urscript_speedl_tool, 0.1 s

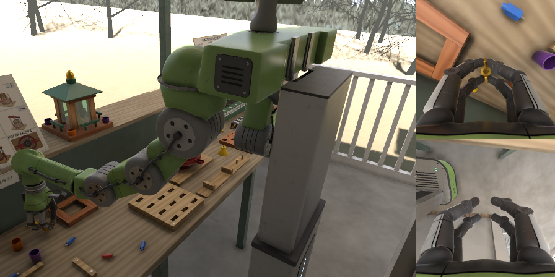R 378 671 1233, 1 100 1, 46 -1 89, 19, tips 19 -18 146, 18 17 146, -18 18 147, -18 -17 147. L -529 744 783, 0 100 0, 1 0 -100, 1, tips 18 7 147, 18 -9 147, -18 -7 147, -18 10 146. Base. Camera 785, 2 44 90, 100 -5 0

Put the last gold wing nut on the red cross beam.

speedl(in_tool([0.000, 0.000, 0.000, 0.00, 0.00, 0.00]), a=5) # right
rq_move(217) # right
set_thumb([0.000, 0.000, 0.000]) # right
set_index([0.000, 0.000, 0.000]) # right
set_middle([0.000, 0.000, 0.000]) # right
set_ring([0.000, 0.000, 0.000]) # right
speedl(in_tool([0.038, -0.037, -0.204, 0.01, -0.01, -0.04]), a=5) # left
rq_move(255) # left
set_thumb([0.000, 0.000, 0.000]) # left
set_index([0.000, 0.000, 0.000]) # left
set_middle([0.000, 0.000, 0.000]) # left
set_ring([0.000, 0.000, 0.000]) # left
set_base([0.000, 0.000, 0.00])
